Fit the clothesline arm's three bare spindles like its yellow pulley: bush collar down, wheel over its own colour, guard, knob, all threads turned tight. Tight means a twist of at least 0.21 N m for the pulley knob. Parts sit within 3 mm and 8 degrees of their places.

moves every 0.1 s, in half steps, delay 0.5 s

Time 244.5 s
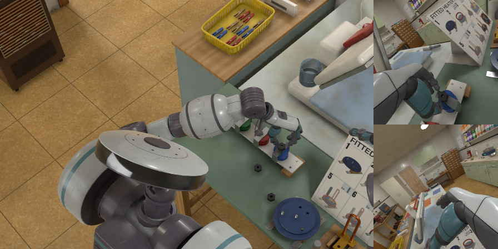C554 R610790456472547584595502530119t521486652i530630654m506630655e604829306 L560915530500600500401500485033t521469653i533415654m509415654e426894518

L532502466i499510498m501506499
L539500493i500501500m501508498
L533498526
L518500545i500497501m500501500
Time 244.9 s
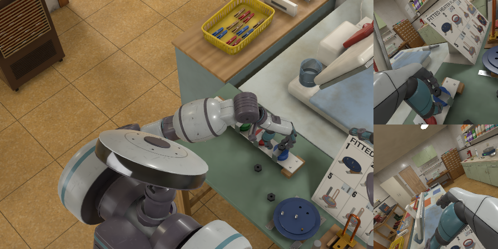C554 R610790457472547584595502531119t521486652i530630654m506630655e604829306 L556914524500600500401500483039t521469653i534410655m508410655e423896516

L497502551m500499500
L479502551t493495499
L466504535t491490499m500499500
L462502506t495492499
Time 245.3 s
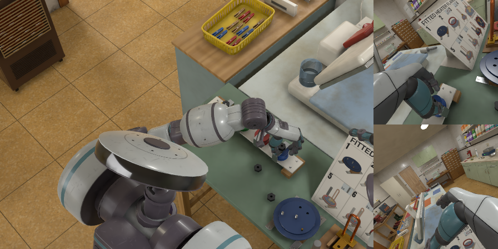C554 R609790456472547584595502530119t521486652i530630654m506630655e604829306 L563915521500600500401500484033t522469653i534417654m509416654e430896516

L467500474t499498500
L481498454t501501500
L500500444t502502500i500506499
L519500450i500511498
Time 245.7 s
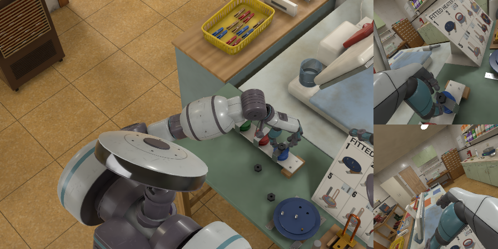C554 R609790457472547584595502531119t521486652i530630654m506630655e604829306 L560915530500600499401500483034t521470653i534415655m509415654e427894518

L533502467i499509498m501507499
L539502493i500502499m500508498
L532498524500502500500i500499500
L518502545m499500500
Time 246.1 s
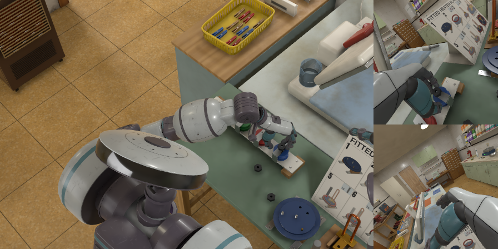C554 R610790457472547584595502531119t521486652i530630654m506630655e604829306 L557914524500600500401500483039t520468653i534410656m508409655e423896516

L496502554i500498501m500499501
L477502552
L467502533t492489498
L462502504t497493499e459494508
